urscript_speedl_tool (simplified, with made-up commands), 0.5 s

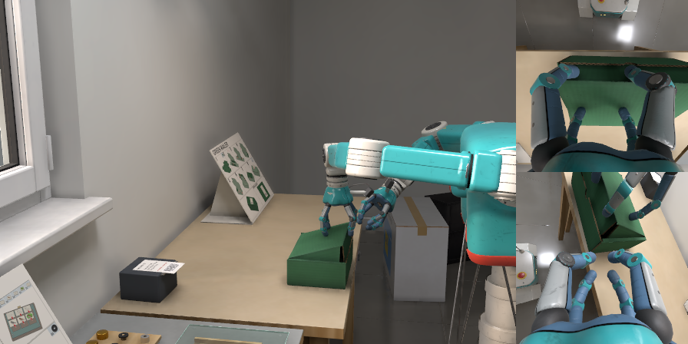R 318 557 1853, -65 57 -51, -53 15 84, 28, tips 0 -21 123, 21 0 123, 0 21 123, -21 0 123. L 224 545 1746, 4 100 -1, 55 -3 -83, 83, tips 0 49 123, 49 0 123, 0 -48 124, -48 0 124. Base. Camera 1410, 0 21 98, 100 1 0

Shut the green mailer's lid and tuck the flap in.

right: speedl(in_tool([0.000, 0.000, 0.000, 0.00, 0.00, 0.00]), a=5)
right: rq_move(199)
right: set_thumb([0.000, 0.000, 0.000])
right: set_index([0.000, 0.000, 0.000])
right: set_middle([0.000, 0.000, 0.000])
right: set_ring([0.000, 0.000, 0.000])
left: speedl(in_tool([-0.001, -0.002, -0.004, 0.00, 0.00, 0.00]), a=5)
left: rq_move(86)
left: set_thumb([0.000, 0.000, 0.000])
left: set_index([0.000, 0.000, 0.000])
left: set_middle([0.000, -0.008, -0.004])
left: set_ring([-0.003, 0.000, -0.004])
set_base([0.000, 0.000, 0.000])
